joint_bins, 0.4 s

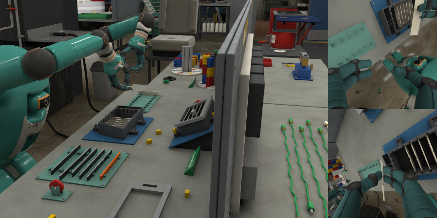R joints 130 54 -75 106 -81 62 21, 500 68 159, 24 50 -83, -36 -74 -56, 0, tips 0 -7 145, 12 7 146, -12 7 146. L joints 113 89 -62 93 -45 103 -79, 448 265 182, -25 -42 -87, -45 -74 49, 41, tips 0 30 129, 12 -28 131, -12 -28 131. Torso joints 371. Base. Camera 972 -1312 554, -21 92 -32, 97 22 0

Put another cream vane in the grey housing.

135 98 122 68 160 185 59 0 128 128 128 128 128 128 128 128 128 119 167 135 148 74 140 96 83 128 128 128 128 128 128 128 128 128 128 128 128 128
